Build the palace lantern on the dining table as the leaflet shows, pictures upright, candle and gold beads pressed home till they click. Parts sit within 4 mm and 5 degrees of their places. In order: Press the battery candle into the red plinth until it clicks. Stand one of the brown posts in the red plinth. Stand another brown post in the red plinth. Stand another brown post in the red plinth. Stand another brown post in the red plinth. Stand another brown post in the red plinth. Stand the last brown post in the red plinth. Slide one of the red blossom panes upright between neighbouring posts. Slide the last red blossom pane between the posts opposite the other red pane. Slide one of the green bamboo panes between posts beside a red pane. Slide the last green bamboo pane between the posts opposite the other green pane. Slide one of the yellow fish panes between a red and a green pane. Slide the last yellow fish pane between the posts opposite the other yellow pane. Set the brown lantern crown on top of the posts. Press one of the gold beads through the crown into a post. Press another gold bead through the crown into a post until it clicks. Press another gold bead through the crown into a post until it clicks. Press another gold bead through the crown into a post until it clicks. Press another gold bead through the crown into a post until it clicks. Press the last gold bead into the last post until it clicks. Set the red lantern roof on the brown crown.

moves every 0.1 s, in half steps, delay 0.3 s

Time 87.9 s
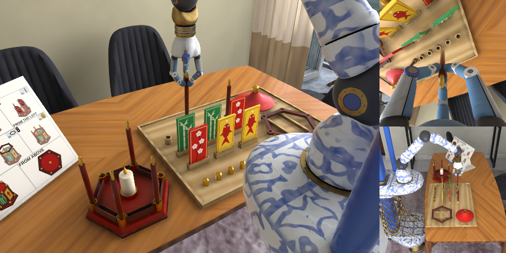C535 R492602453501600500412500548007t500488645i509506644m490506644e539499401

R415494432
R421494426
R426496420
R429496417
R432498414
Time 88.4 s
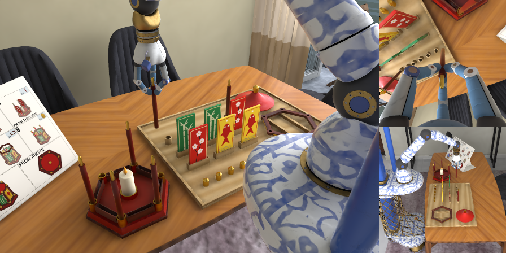C535 R470601437501600500412501548007t500488645i509506644m490506644e530501395

R433500415
R433504415
R434510415
R438518418499500503500
R447528432
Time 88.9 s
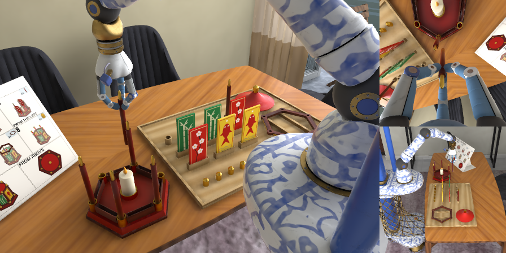C535 R449600413501600500412501548007t500488645i509506644m490506644e518505384

R461538450
R478540472
R492534488
R497518499
hold
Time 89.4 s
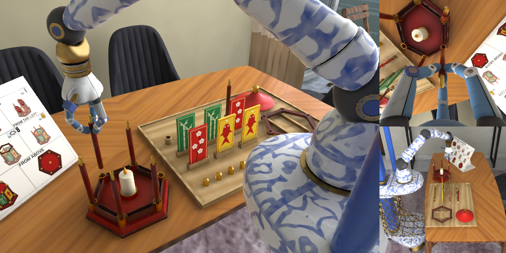C535 R437606397501600500412500548007t500488645i509506644m490506644e510511379

R501502502
hold
hold
hold
R500504500499500498500
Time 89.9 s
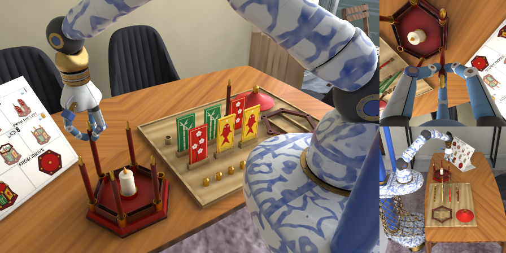C535 R436610396500600500412500548007t500488645i509506644m490506644e509513378

R503508503
R503512503501500496500
R503512503
R500514500
R500514500
R500514500
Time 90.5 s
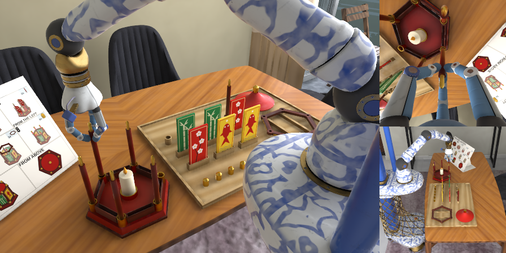C535 R437611397502600500412502548007t500488645i509506644m490506644e508515379

R500512500
R500512500
R500512500
R500514500
R500514500
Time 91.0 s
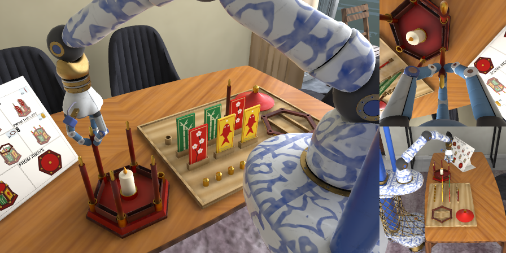C535 R437614397502600500412502548007t500488645i509506644m490506644e507517379

R502514499i471481473m530481472
R502514499
R500512500
R500508500
hold
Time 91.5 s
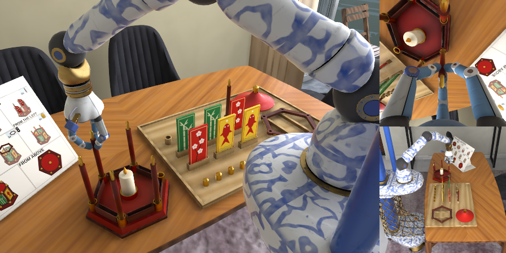C535 R437618397502600500412502548007t500488645i509506644m491506644e506518379

R500502500
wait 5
Rt500517490i479487484m521486484
R500500500t500504498i494497497m506496497
Rt500499500i501500500m500501500
R500500500t500499500i501501500m499501500
R502498499t500499499i501501499m499501499
R502494499t500498499i501501499m499501499
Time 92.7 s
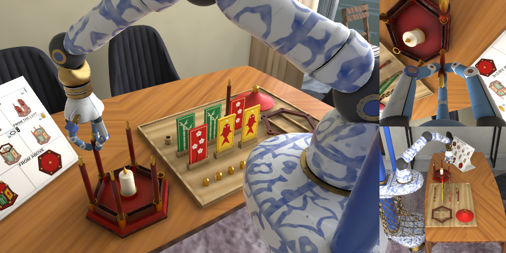C535 R437618397502600500412502548009t500486645i510506645m490506645e506518379

R500488500t500493500i507504500m494503500
R500480500t500493502i508504502m492504502
R500470500i507504502
R503458501
R506446506t500499500i502501501m498501501
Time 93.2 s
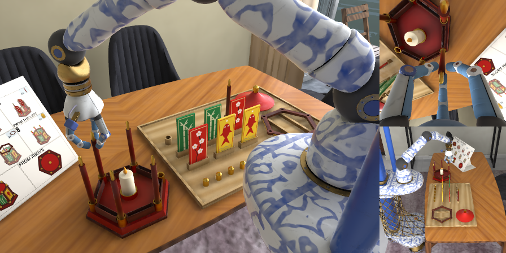C535 R437615397502600500412502548023t500479645i516510645m484510645e507516379

R515440512t500499500
R533444527
R550454542m499500500
R566468557
R578482566500500500500
